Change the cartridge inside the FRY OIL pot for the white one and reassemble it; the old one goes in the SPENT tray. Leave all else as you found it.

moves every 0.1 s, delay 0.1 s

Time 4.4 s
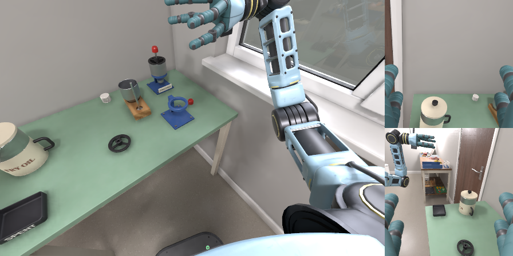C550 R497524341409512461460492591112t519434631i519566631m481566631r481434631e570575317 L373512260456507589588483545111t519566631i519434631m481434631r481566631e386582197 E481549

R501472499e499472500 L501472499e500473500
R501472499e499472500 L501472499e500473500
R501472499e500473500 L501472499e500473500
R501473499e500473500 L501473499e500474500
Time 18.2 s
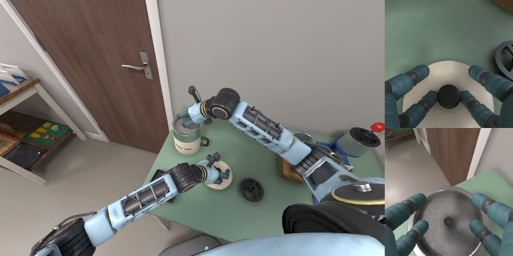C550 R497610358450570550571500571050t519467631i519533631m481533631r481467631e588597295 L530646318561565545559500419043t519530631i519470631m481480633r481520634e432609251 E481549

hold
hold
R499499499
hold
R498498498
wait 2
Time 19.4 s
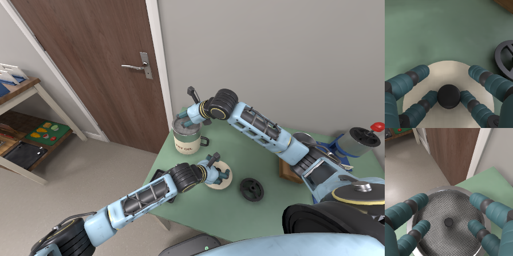C550 R496612359450571550571500571036t519474631i519527631m481527631r481473631e586598296 L530646318561565544559500419043t519530631i519470631m481479633r481521634e432609252 E481549

R497518501t500503500i500496500m500496500r500504500 L500493499t500505500i500495500m500495500r500505500
R499515500t500508498i500487496m500487496r500513496 L500485499t500501500i500499500
R500510499t500517494i500476490m500476490r500524490 L500476499t500497500i500502500m500493499r500507499
Rt500503499i500495499m500495499r500505499 L499471499m500492498r500508498
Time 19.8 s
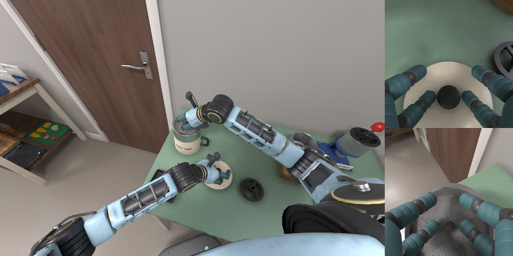C550 R495618360450571550571501571017t519482630i519516629m481516629r481484629e585600294 L530644318561566544559500419050t519533631i519467631m481475633r481526634e432608252 E481549

Rt500493502i500509503m500509503r500491503 L499472499m500495498r500505498
Ri500516506m500511504r500489504 L500477499r500502498
Rt500493503m500510503r500490503 L500486499i500501500m500500499
Rt500498501m500504501r500496501 Lr500499499
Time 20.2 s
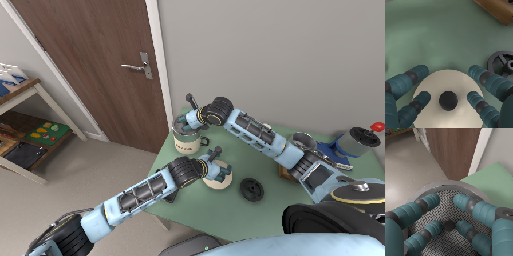C550 R495619360450571550571501571021t519480630i519518630m481520631r481480631e585600294 L530635318561566544559500419044t519530631i519469631m481469631r481531632e432607254 E481549

Rm500499500r500500499
Rr500502499
Rr500501500
Rm500499500
Lt500504501i500497501m500497501r500504501
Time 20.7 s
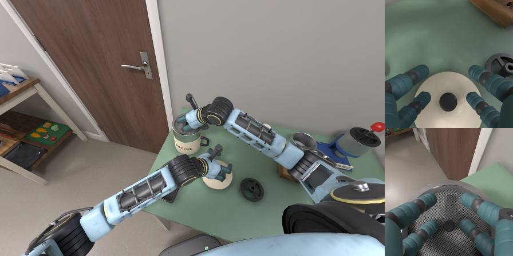C550 R495618360450571550571501571026t519479631i519521631m481521631r481479631e585600294 L530634318561565544559500419044t519530631i519470631m481470631r481530631e431607254 E481549

Lt500520502i500480502m500480502r500520502
Lt500541496i500457495m500456495r500544495
Lt500555484i500445485m500445485r500555485
Lt500543482i500452480m500452480r500548480
Lt500527484
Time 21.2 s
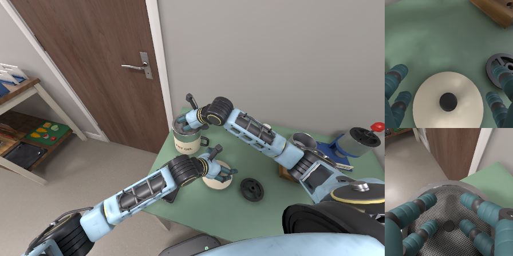C550 R495618360450571550571501571026t519479631i519521631m481521631r481478631e585600294 L530634318561565544559500419111t519577625i519427627m481426627r481574627e431607254 E481549

hold
Lr500505495
Li500498498
Rm500487498r500511499
